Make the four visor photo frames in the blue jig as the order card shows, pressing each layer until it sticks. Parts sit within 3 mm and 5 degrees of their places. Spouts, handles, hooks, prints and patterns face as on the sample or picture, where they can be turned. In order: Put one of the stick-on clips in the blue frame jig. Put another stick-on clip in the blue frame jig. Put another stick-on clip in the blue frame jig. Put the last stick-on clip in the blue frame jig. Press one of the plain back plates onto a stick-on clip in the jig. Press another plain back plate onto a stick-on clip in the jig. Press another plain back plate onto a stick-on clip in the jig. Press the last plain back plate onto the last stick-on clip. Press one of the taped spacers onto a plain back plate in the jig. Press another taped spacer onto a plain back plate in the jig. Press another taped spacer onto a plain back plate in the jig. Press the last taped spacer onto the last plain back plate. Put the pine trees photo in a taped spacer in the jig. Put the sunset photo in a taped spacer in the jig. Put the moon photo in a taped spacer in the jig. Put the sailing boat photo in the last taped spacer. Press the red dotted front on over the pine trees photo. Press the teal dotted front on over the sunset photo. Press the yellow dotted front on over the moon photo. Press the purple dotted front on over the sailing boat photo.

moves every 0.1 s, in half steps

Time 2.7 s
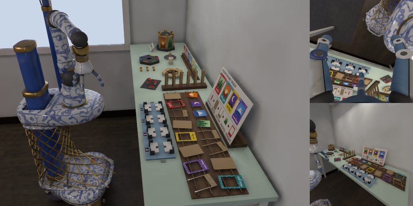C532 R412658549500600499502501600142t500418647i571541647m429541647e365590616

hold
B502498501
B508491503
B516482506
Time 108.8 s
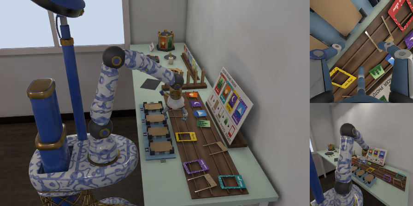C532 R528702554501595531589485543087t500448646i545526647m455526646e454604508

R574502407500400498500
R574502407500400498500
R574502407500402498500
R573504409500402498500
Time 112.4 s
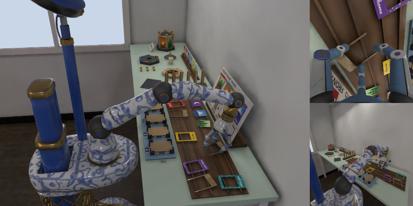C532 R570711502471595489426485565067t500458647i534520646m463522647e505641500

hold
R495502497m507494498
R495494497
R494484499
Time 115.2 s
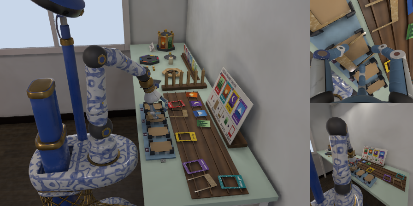C532 R502703564532595504560483422063t500458647i531518645m465523646e435601502

R482512510502528502500
R490512502
R495508497
R499504496500500500500
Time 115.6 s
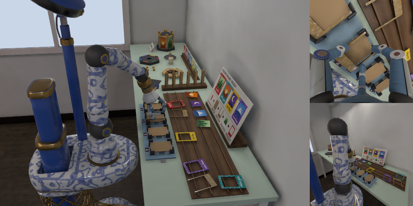C532 R501705565532595503553485417063t500458647i531518645m465523646e437601504

hold
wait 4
R499498494
hold
hold
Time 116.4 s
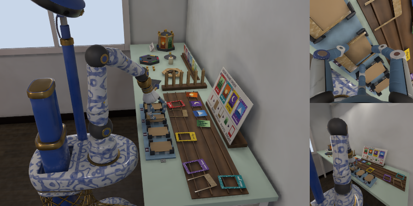C532 R501705565532595503553484417063t500458647i531518645m465523646e437601504

hold
R497504496501502496500
R495508497501502494500
R495512497
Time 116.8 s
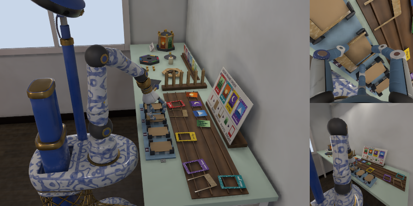C532 R501705565534594503552483416063t500458647i531518645m465523646e437601504

R497514496
R499514494
R497512495
R497512496
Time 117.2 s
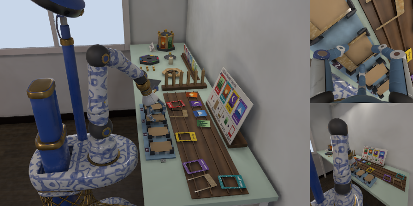C532 R500708564535594503552483416063t500458647i531518645m466523646e438601505

R499512496
R499512496
R499514496
hold
hold
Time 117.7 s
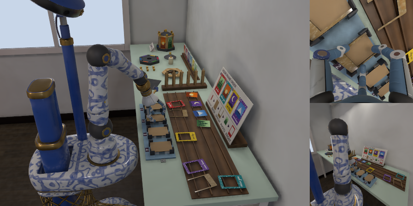C532 R500709565534594503552484416063t500460646i531518645m466525645e438601505

hold
R501506494t500502500i500500501m505493500
R501500494t500498500i504502501m501496500
R501498494t500494501i509505502m496499501
R499498494500500498500t500493501i510505501m494500501
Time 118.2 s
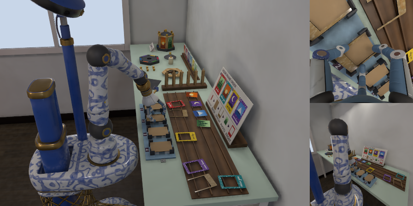C532 R500709565534594503552484416066t500458646i534520646m465524646e438601505

R497500496t500493501m493500501
Rt500495500
R499500496t500498500m498500500
R499492496t500501500
